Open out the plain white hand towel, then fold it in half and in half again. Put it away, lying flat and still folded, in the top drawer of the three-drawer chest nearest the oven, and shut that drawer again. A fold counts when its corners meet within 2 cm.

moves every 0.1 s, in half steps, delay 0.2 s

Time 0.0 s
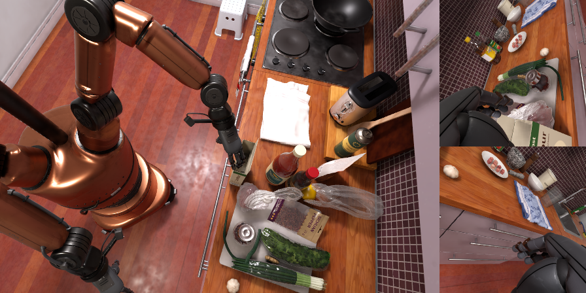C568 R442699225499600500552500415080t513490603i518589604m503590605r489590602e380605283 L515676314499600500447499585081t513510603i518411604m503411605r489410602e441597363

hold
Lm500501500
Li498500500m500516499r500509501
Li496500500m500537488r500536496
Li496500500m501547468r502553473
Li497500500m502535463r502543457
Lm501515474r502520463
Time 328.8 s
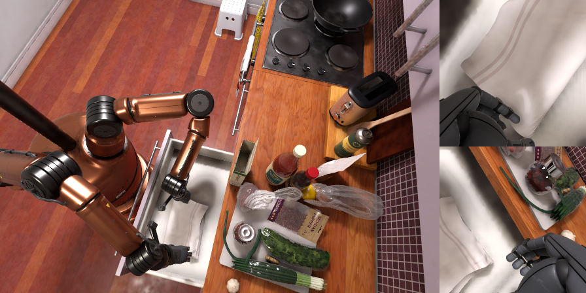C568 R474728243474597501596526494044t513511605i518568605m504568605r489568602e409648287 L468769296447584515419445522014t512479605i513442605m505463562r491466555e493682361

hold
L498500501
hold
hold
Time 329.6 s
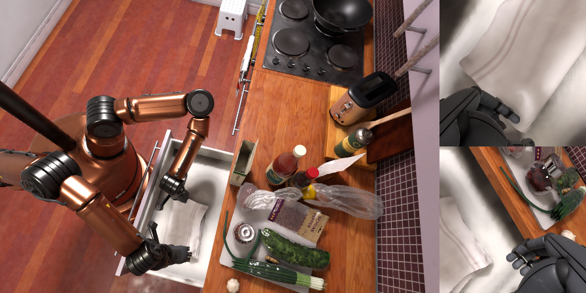C568 R474728243474597501596526494044t513511605i518568605m504568605r489568602e409648287 L466768296447584515419445522014t512479605i513442605m505463562r491466555e493682361

L513514495
L502518499
L494514501
L491508502
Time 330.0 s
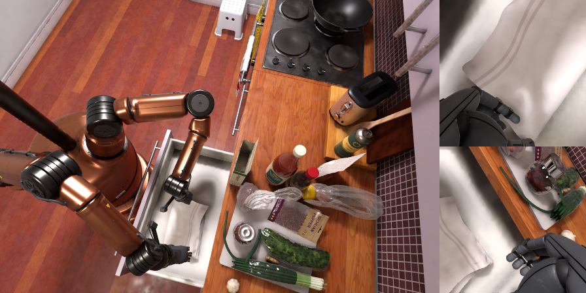C568 R474728243474597501596526494044t513511605i518568605m504568605r489568602e409647287 L469769295447584515419445522014t512479605i513442605m505463562r491466555e493682361

L491504504
L489500504
L489500504
L489500502
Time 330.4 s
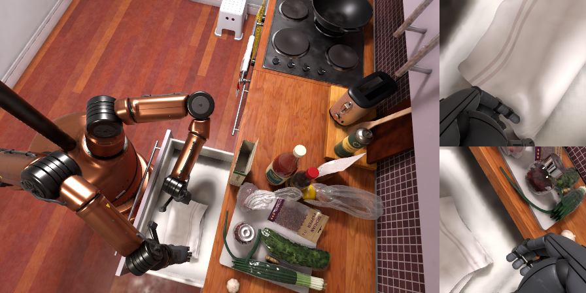C568 R474728243474597501596526494044t513511605i518568605m504568605r489568602e409647287 L468772295447584515419445522014t512479605i513442605m505463562r491466555e494684361

L489500502
L489498504
L489498502
L493500503
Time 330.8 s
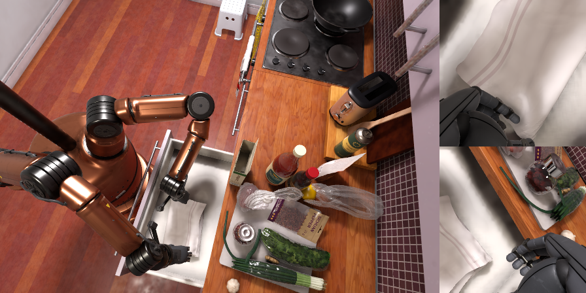C568 R474728243474597501596526494044t513511605i518568605m504568605r489568602e409647287 L466772296447584515419445522014t512479605i513442605m505463562r491466555e494684360

L496500501i500501500
hold
hold
L500490500
L502480500
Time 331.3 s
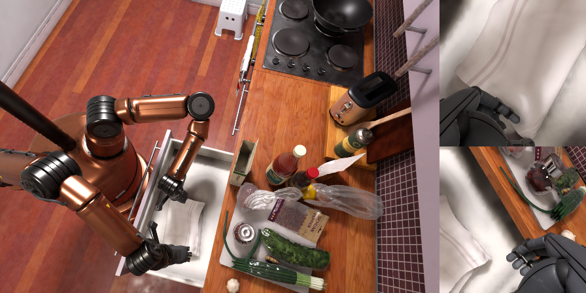C568 R474728243474597501596526494044t513511605i518568605m504568605r489568602e409647287 L464772296447584515419445522014t512479605i513443605m505463562r491466555e494684360

L504472499
L509466498499500498500
L528466492498500491500e495476505
L550472489497500487500
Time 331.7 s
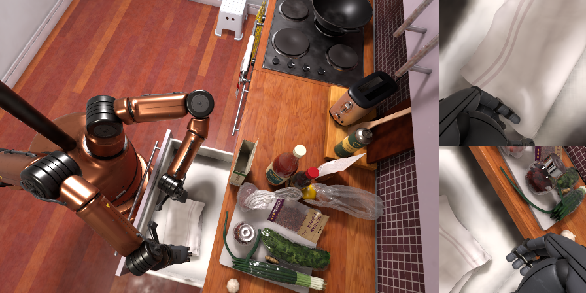C568 R474728243474597501596526494044t513511605i518568605m504568605r489568602e409647287 L465768296447584515419445522014t512479605i513443605m505463562r491466555e493681361

L558474487497500487500
L558474487495500487500
L552486487496500489500
L548498488
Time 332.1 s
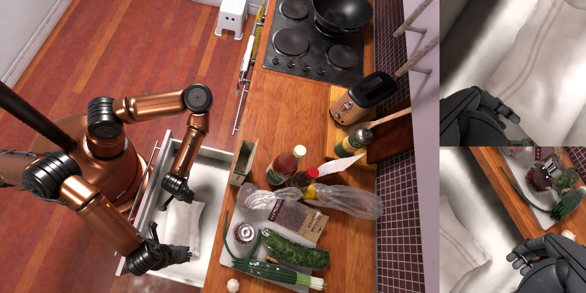C568 R474728243474597501596526494044t513511605i518568605m504568605r489568602e408648287 L474762294454588513415452523014t512479605i513443605m505463562r491466555e492675362

L535502492
L524504495500500498500
L513504497
hold
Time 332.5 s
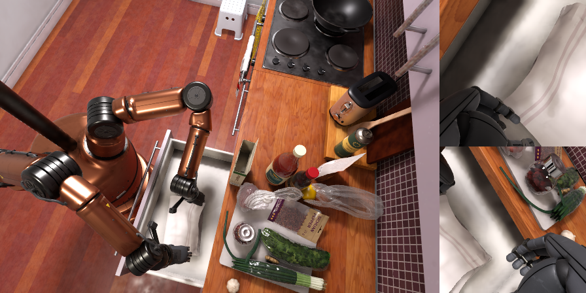C568 R474728243474597501596526494044t513511605i518568605m504568605r489568602e408648287 L484760292458590512413457524014t512479605i513443605m505463562r491466555e492674362

hold
hold
L496498507492494500500t500511500i500489500
L493498513485488503500e493508539
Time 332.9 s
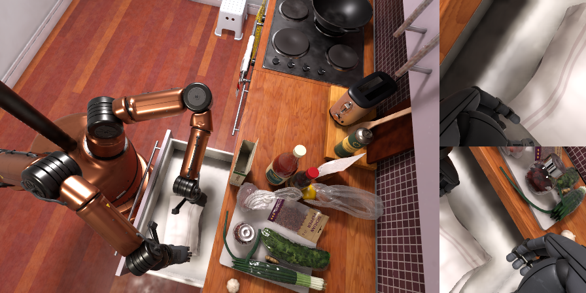C568 R474728243474597501596526494044t513511605i518568605m504568605r489568602e408648287 L486761291459590512413457523014t512479605i513443605m505463562r491466555e492674361

L491498521479482503500i500491500e488512559
L489498522472478504500
L486498524472476504500
L486500524472476504500
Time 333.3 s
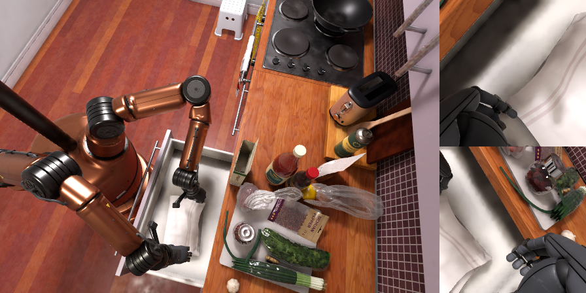C568 R474728243474597501596526494044t513511605i518568605m504568605r489568602e408648287 L485761294457590496411459520029t512489605i513432605m505463562r491466555e491675369

L489504522474478504500
L492510519479482503500
L493518511487490501500
L495524505
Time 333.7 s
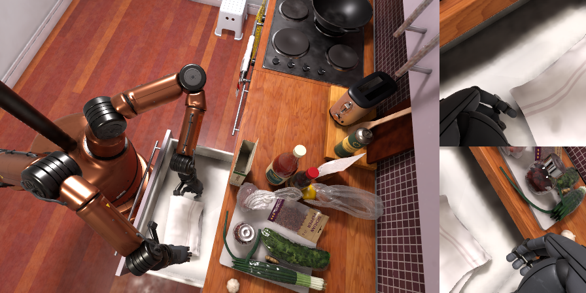C568 R474728243474597501596526494044t513511605i518568605m504568605r489568602e408648287 L483761297457586474410459513030t512490605i513432605m505463562r491466555e486679384

L499526504
L500526502
L500522502
L498516501
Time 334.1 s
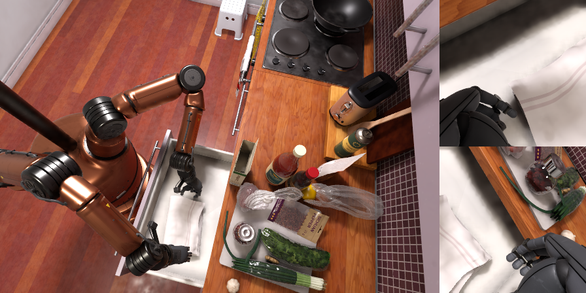C568 R474728243474597501596526494044t513511605i518568605m504568605r489568602e408648287 L482766299458585467409459511030t512490605i513432605m505463562r491466555e484686388

hold
L500502500
hold
L500500500
